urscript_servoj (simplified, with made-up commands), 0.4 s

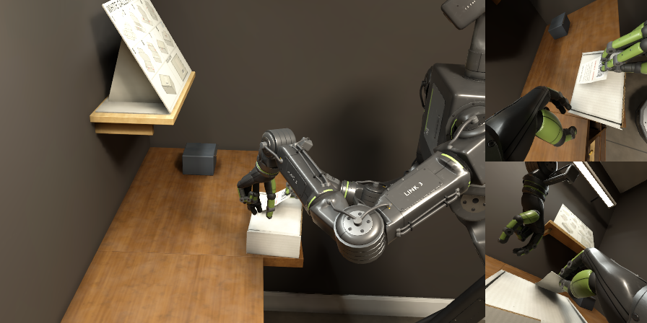R joints -3 11 -51 111 -87 -55 88, 435 -28 929, 87 2 -50, 49 -10 86, 0, tips 15 41 124, 24 50 126, 6 53 124, -10 43 56, -22 42 51. L joints 55 33 -54 99 59 -83 9, 494 109 940, -15 14 -98, -71 67 20, 33, tips 15 -23 124, 24 -71 125, 7 -71 125, -10 -40 66, -21 -39 59. Torso joints 458. Base. Camera 367 1228 1593, 15 -90 -42, -98 -17 3
right: servoj([-0.0575, 0.2005, -0.8927, 1.9438, -1.5180, -0.9568, 1.5335])
right: rq_move(255)
right: set_thumb([0.015, 0.041, 0.124])
right: set_index([0.024, 0.050, 0.126])
right: set_middle([0.006, 0.053, 0.124])
right: set_ring([-0.010, 0.043, 0.056])
right: set_little([-0.022, 0.042, 0.051])
left: servoj([0.9679, 0.5691, -0.9390, 1.7330, 1.0255, -1.4531, 0.1651])
left: rq_move(166)
left: set_thumb([0.015, -0.023, 0.124])
left: set_index([0.024, -0.071, 0.125])
left: set_middle([0.007, -0.071, 0.125])
left: set_ring([-0.010, -0.040, 0.066])
left: set_little([-0.021, -0.039, 0.059])
set_torso([0.458])
set_base([0.000, 0.000, 0.0000])

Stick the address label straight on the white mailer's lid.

right: servoj([-0.0808, 0.2185, -0.9147, 1.8905, -1.5882, -0.9787, 1.6322])
right: set_thumb([0.018, 0.052, 0.120])
right: set_index([0.022, 0.043, 0.122])
right: set_middle([0.006, 0.049, 0.122])
right: set_ring([-0.010, 0.043, 0.055])
right: set_little([-0.021, 0.041, 0.051])
left: servoj([0.9807, 0.4574, -0.9837, 1.6955, 0.9578, -1.4615, 0.2322])
set_base([0.000, 0.000, -0.0003])
